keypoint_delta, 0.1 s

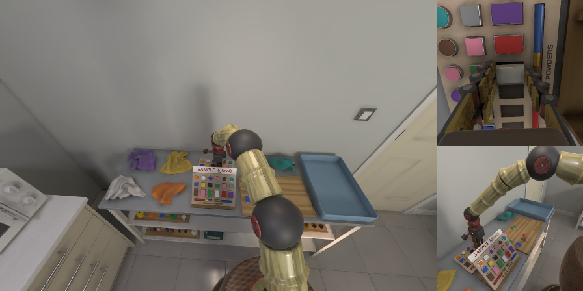R 0 891 694, 0 100 0, -7 0 -100, 41. Base. Camera 1742, 0 69 72, 100 0 0

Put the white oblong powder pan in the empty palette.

R500513500500499495501499506 B500500500
